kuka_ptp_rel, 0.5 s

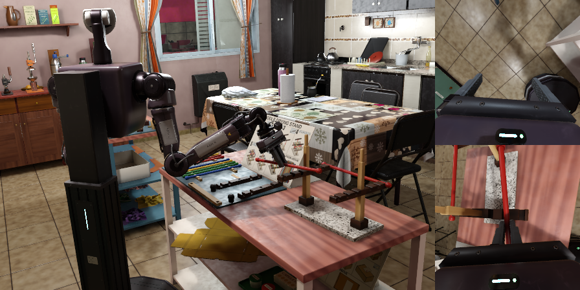R joints -11 10 64 115 8 -96 53, 195 -667 206, -1 -46 -89, -86 46 -23, 11. L joints -2 -3 39 104 -5 -92 -34, 386 462 65, 13 9 -99, 0 -100 -9, 110. Torso joints 743. Base. Camera -1305 -993 725, 89 35 -27, 35 -93 -5

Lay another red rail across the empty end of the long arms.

R: PTP_REL {A1 7.09, A2 8.29, A3 15.86, A4 -15.86, A5 -2.02, A6 1.32, A7 -10.80}
R: GRIP(0.0)
